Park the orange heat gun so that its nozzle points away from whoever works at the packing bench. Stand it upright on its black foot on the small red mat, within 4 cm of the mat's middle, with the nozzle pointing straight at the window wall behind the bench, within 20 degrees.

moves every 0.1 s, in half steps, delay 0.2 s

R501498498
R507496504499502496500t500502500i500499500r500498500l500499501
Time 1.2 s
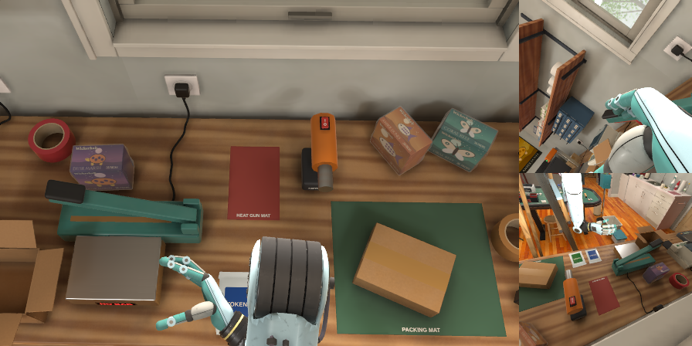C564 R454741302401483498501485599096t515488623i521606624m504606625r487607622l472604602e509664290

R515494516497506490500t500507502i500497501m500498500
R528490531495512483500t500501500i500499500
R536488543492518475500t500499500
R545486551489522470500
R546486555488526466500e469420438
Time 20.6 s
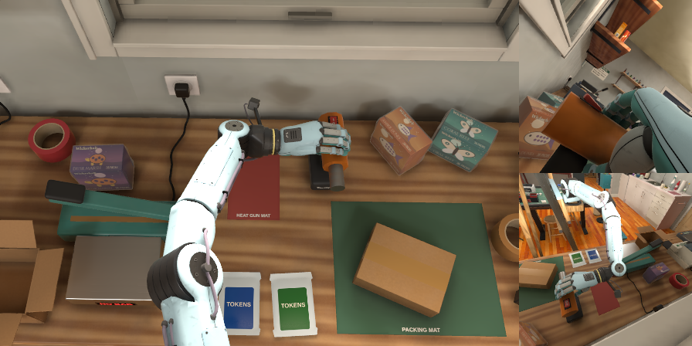C564 R542760393574567503567426502061t515509624i521585626m504583626r488584621l472585609e469711301

Ri500496500r500501500l500494500
Rt500508500i500498500m500497500r500499500l500499500
Rt501524498i500490499m500493499r500497500l500501500
Rt503537492i500483497m500489497r500495500
R501494498t503538490i500480496m500488497r500494499l500498500
R501488498t503539490i499478496m500486497l500496500
R501480498m500485497
R501470498t503539489m500486497l500496500e493492498
R501462498m500488497r501495500
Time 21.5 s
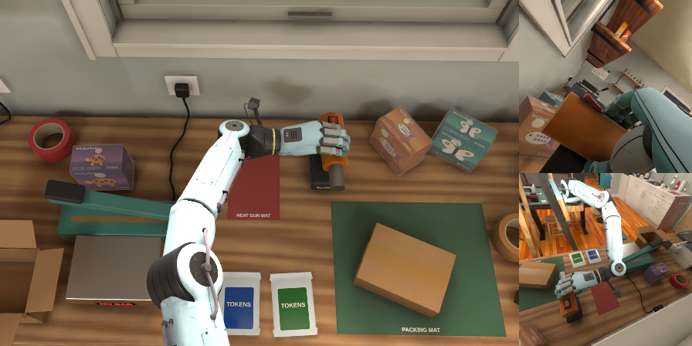C564 R542760393574567502567426503054t515512625i521581625m504581625r487581621l472579609e469710301

R499460498
R498464499t502541489m501490498l501500500
hold
hold
hold
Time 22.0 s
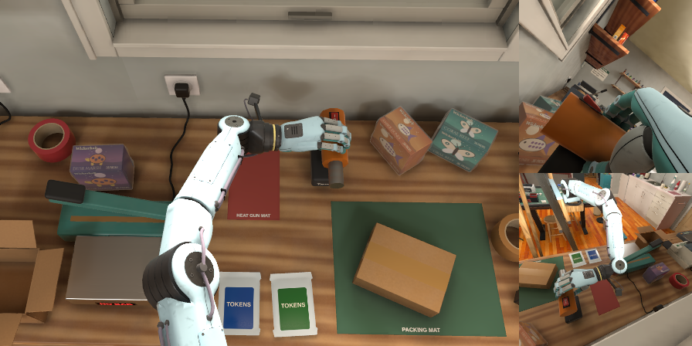C564 R542755393574567502567426502054t516510625i520579625m504579625r488579621l472576609e467708300

hold
Rt501542489l499499500
Re518484503
Re528474504
Re538470507
R501492498e535474506
Re538476507
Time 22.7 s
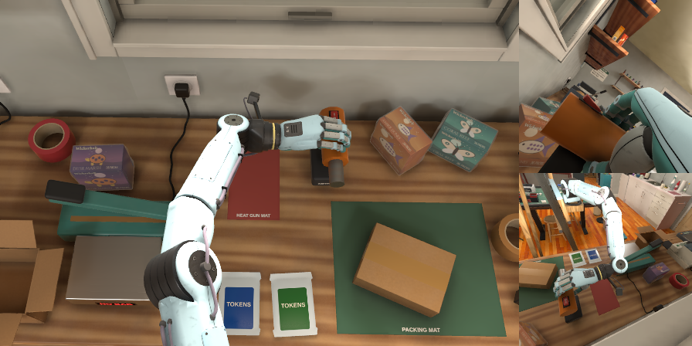C564 R542754393574567502567426503054t516510625i520579625m504579625r488579621l472576609e469705300

R499492498500498500500t500541489l501500500e533476505
R495494497500492500500e514470498
R490492495500482500500
R483494493500472500500i500481497l500498500
R481492491502464499500
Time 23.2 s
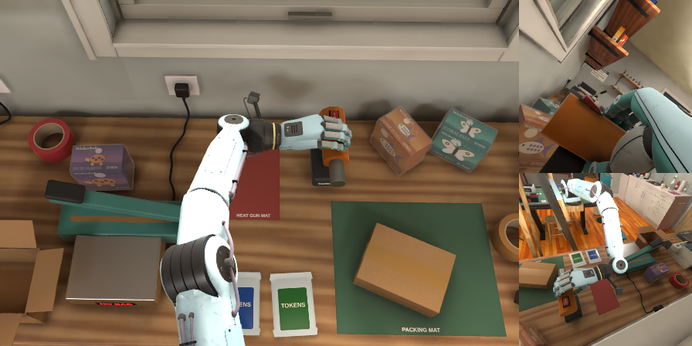C564 R542753393574567503567426503054t515510625i520579625m504579625r488579621l473577609e476700301

R478494490500458500500
R476494489500454500500
R476494489500452500500
R476494489501452502500
R478494488501454502500
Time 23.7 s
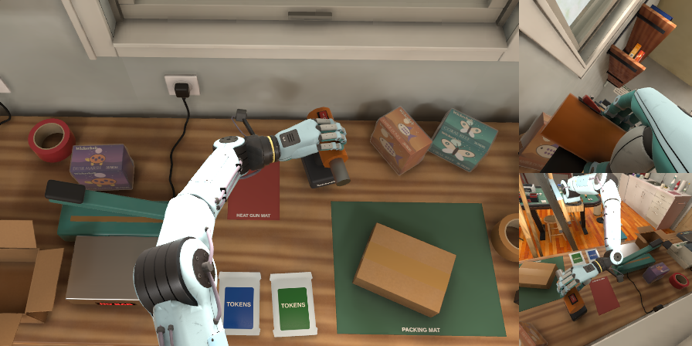C564 R538753393571566522563425520054t515510625i521579626m504579625r488579622l473577609e467687295

R478494488500454500500
R478494488500452500500
R478494490500452500500
R480494489500452500500
R480494489500452500500
